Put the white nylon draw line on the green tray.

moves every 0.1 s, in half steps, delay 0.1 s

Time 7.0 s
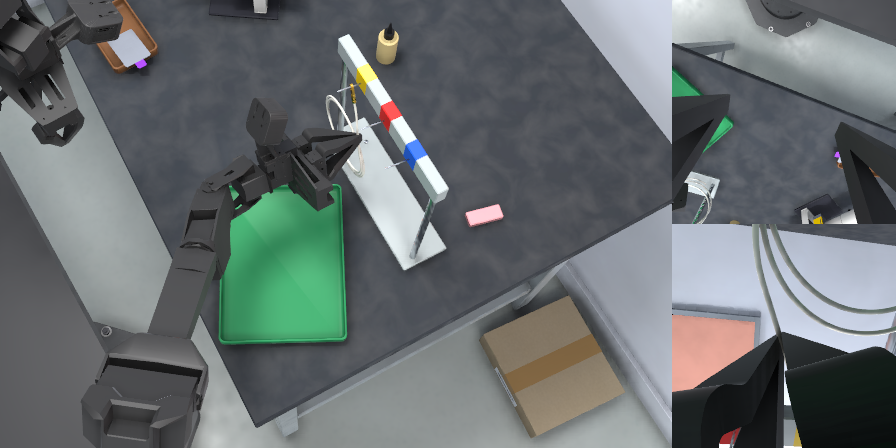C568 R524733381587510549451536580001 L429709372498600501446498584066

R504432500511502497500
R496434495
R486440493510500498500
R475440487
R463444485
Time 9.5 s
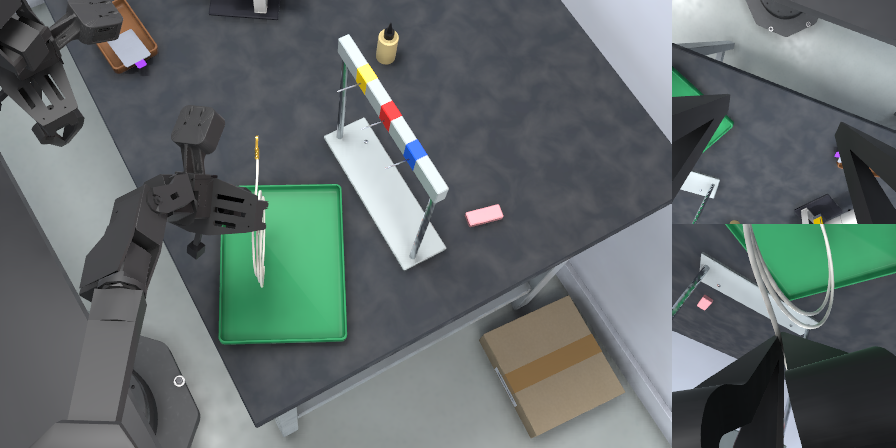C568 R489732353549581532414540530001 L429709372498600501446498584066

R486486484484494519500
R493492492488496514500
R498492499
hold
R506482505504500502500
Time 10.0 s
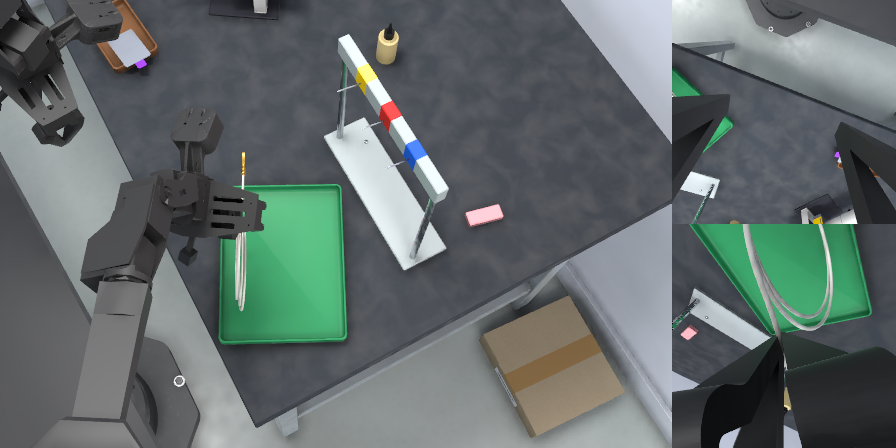C568 R484734348537590521408533520001 L429709372498600501446498584066

R507480508
hold
hold
hold
hold
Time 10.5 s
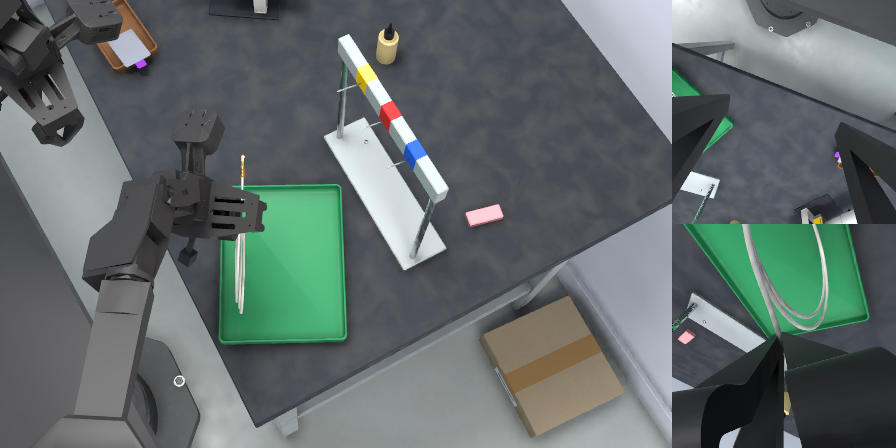C568 R484734348536591520407532520001 L429709372498600501446498584066

R510496507500500500500
R515514506493500501500
R532532508484500501500
R552542509477500501500
R573546511474502502500
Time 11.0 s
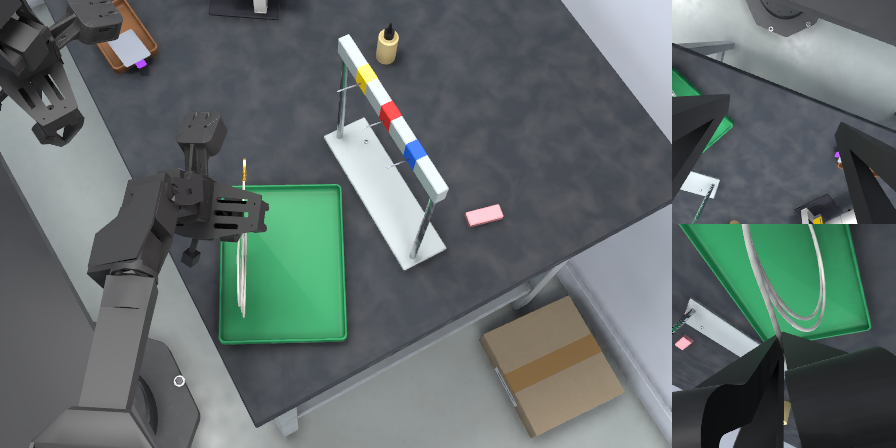C568 R485738348536592516407533517001 L429709372498600501446498584066

R587546514474502502500
R595546516474504502500
R595546520474502502500
R589554519474502502500
R580562519475502501500
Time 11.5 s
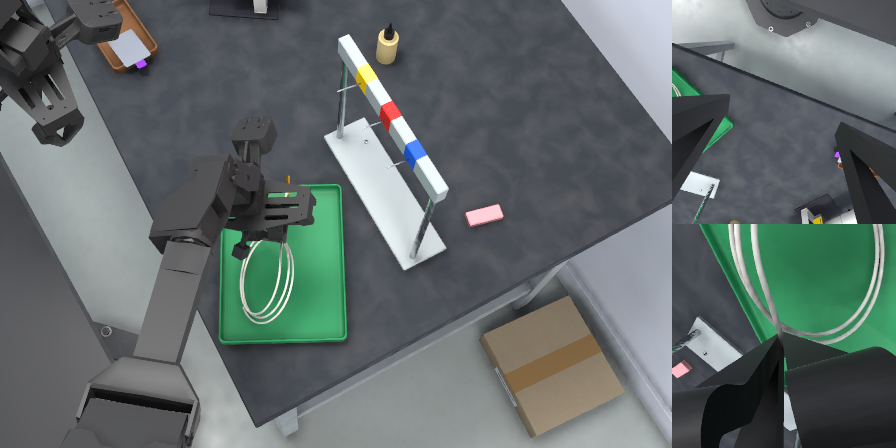C568 R500751350534594496407534510001 L429709372498600501446498584066

R562562519
R547558518
R531548514501500498500
R520538508501500498500
R515524506
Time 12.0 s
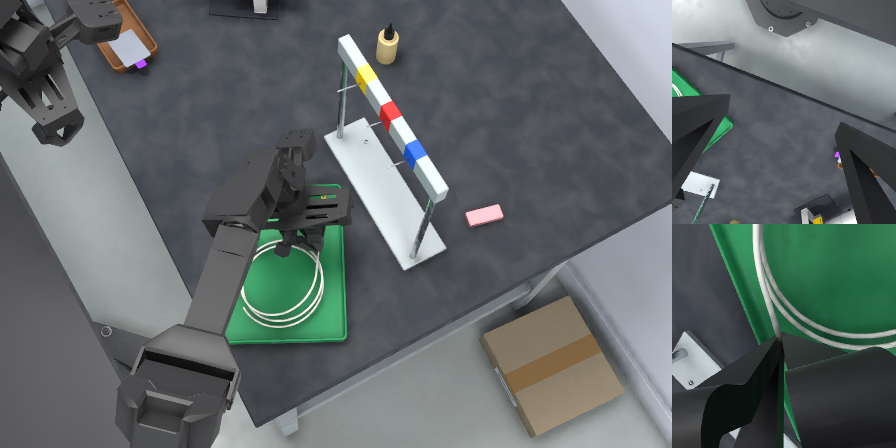C568 R510766351532593483406534506001 L429709372498600502446498584066

R513512505
hold
R512492504
hold
hold
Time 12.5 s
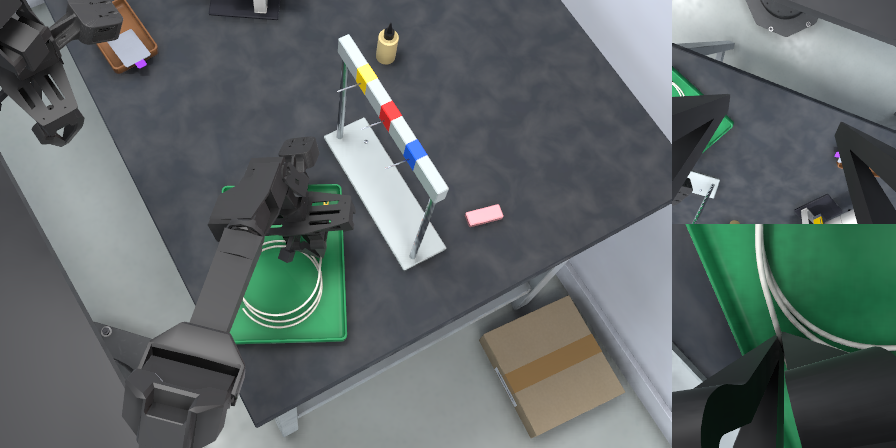C568 R511772352533593482406534505001 L429709372498600502446498584066

hold
R511488501503502499515
hold
hold
hold
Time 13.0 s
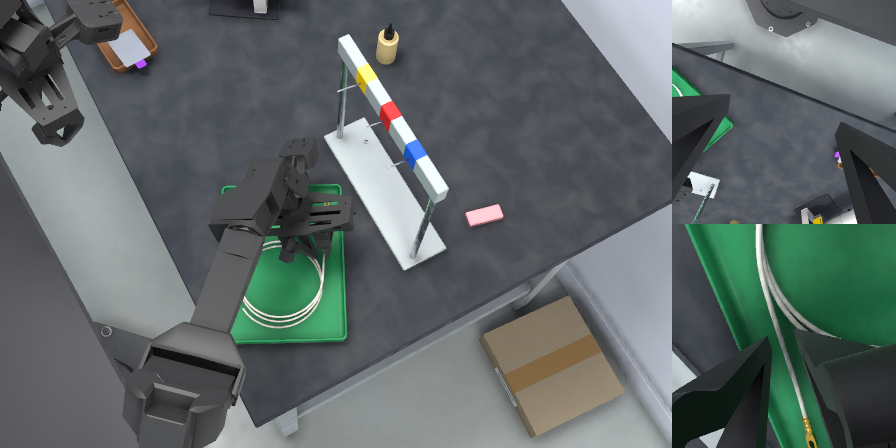C568 R511772352533593482406534505016 L429709372498600502446498584066

R507480504
R509454509508500497500
R510422516513500497500
R504390518513498497500
R494362515
R486352502511498497500
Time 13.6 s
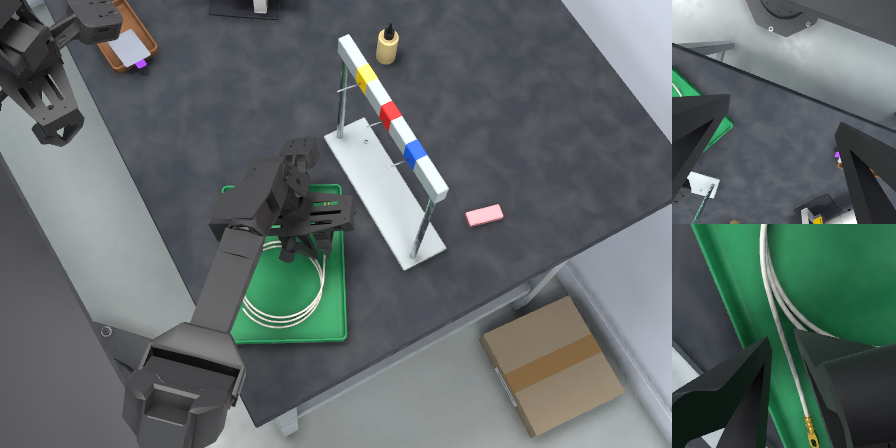C568 R511770351532593482406534505016 L429709372498600502446498584066

R474358489508498497540
R466376487507498499540
R463400488507498499539
R471426494
hold
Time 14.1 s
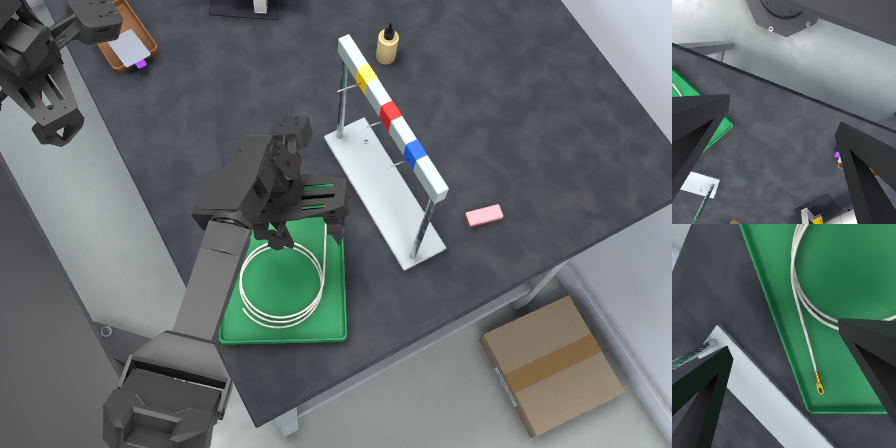C568 R507751349532593482406533506066 L429709372498600502446498584066

hold
hold
hold
hold
hold
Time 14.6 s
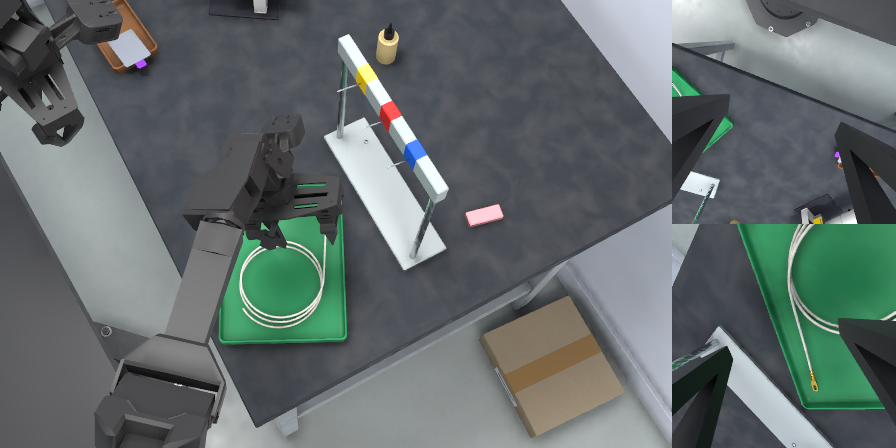C568 R506749348532593482406533505066 L429709372498600502446498584066

hold
hold
hold
hold
hold
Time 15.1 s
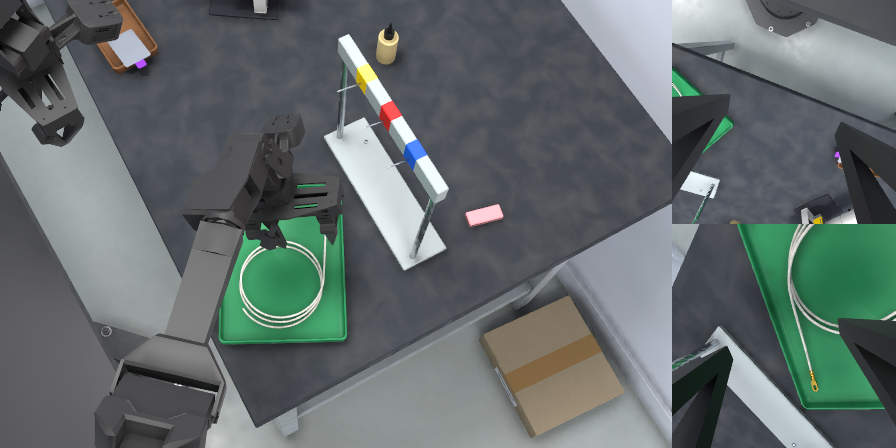C568 R506749348532593482406533505066 L429709372498600502446498584066

done
